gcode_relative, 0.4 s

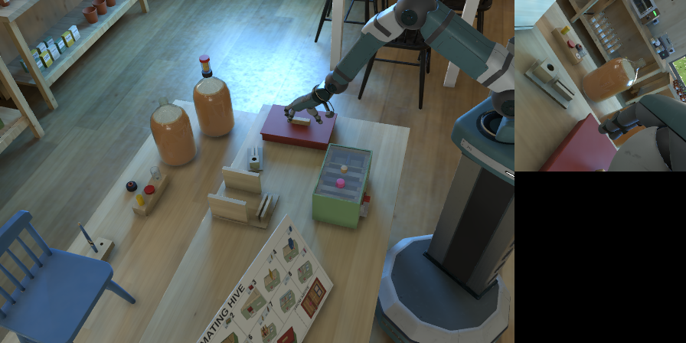R 285 -572 956, -18 -14 -97, 62 -78 0, 96, tips 15 -12 123, 21 101 126, 4 106 125. Base. Camera 1096 387 2065, -35 -58 -74, -80 59 -8

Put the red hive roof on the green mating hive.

G91 G1 X-38.8 Y-71.5 Z-33.1 A-1.0 B2.0 C-2.6 S96.0
